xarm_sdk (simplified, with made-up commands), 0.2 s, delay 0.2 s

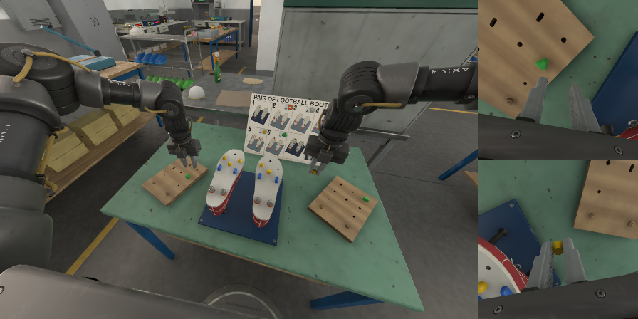R 528 -183 180, 0 0 -100, -28 -96 0, 14. L 547 290 107, 0 0 -100, 5 -100 0, 29. Base. Camera 131 14 591, 70 11 -71, 16 -99 0
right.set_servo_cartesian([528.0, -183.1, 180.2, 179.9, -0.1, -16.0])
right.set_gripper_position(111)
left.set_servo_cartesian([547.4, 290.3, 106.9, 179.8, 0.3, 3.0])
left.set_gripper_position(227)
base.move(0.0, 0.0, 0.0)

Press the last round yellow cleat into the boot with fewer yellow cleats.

right.set_servo_cartesian([535.7, -93.4, 195.2, 179.9, 0.0, -7.3])
right.set_gripper_position(3)
left.set_servo_cartesian([545.2, 318.4, 66.8, 179.9, -0.2, 3.5])
